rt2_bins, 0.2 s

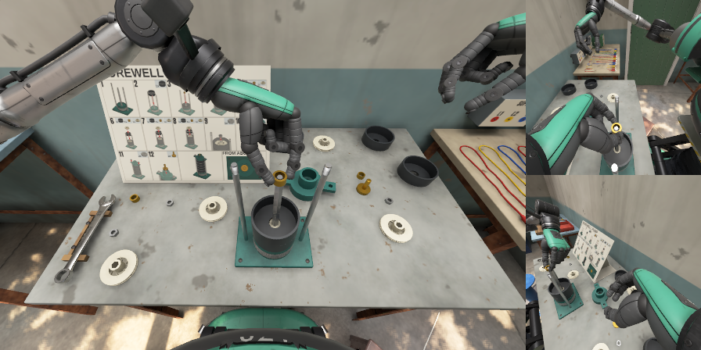R 401 -292 314, -31 44 -84, 82 58 0, 16, tips 15 31 124, 24 62 125, 7 62 126, -10 40 66, -22 40 59. L 309 -24 250, -52 -19 -84, -34 94 0, 8, tips 16 -30 124, 16 -61 126, 7 -45 63, -10 -43 56, -22 -42 51. Base. Head 0 45. Camera 125 0 472, 63 0 -78, 0 -100 0

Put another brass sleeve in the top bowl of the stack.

0 128 128 128 128 128 128 213 128 128 128 128 128 128 128 128 128 128 128 128 128 128 128 129 128 125 128 128 128 255 128 128 128 128 128 128 128 128 128 128 128 128 128 128 128 128 128 128 128 128
